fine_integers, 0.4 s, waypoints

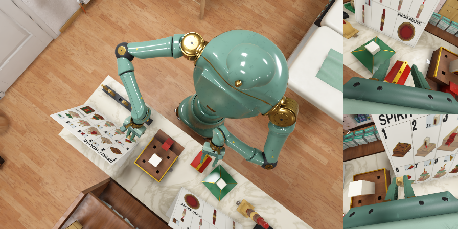R 545 -257 1047, 65 1 -76, 1 -100 0, 15. L 394 164 1003, 70 25 -67, 34 -94 0, 58. Base. Camera 449 -44 2166, -12 -10 -99, -61 79 0
54462,-25672,104749,-29458,-128,-10841,1494,39400,16419,100313,-27086,-4793,-12020,5752,0,0,0

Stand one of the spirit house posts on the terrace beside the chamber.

61090,-13933,103238,-29427,-142,-10895,0,39380,16415,100312,-27095,-4786,-12017,5752,5,-25,2
